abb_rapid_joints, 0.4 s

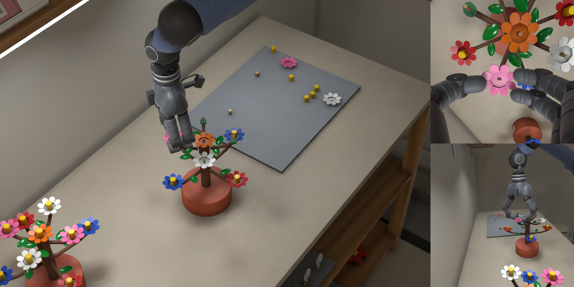R joints 120 4 -120 76 -69 37 29, 855 95 218, -3 3 -100, -68 73 4, 33, tips 0 -33 160, 15 23 161, -15 22 160. Torso joints 551. Base. Camera 306 1153 1390, 27 -65 -71, -93 -36 -3
MoveAbsJ [119.7,3.5,-119.7,76.3,-69.2,37.0,28.5], vmax, fine, tool0;
g_MoveTo 32.9;
Set_thumb [0.0,-32.6,159.8];
Set_index [15.2,23.3,160.8];
Set_middle [-15.2,22.3,160.5];
Set_torso [551.0];
Set_base [0.0,0.0,0.0];

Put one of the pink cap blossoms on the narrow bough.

MoveAbsJ [119.3,3.6,-119.8,76.2,-69.0,36.7,28.4], vmax, fine, tool0;
g_MoveTo 44.0;
Set_thumb [0.0,-37.1,163.9];
Set_index [15.2,34.8,165.4];
Set_middle [-15.2,34.8,165.1];
